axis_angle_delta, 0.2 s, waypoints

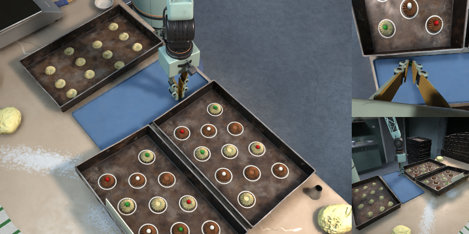R 279 -602 905, 0 0 -100, -70 -72 0, 13. Base. Camera 534 -1454 2111, -16 52 -84, 95 31 1

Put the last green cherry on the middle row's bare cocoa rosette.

position: 0.4 -0.2 2.9; gripper: 1.2
base: 0.0 0.0 0.0
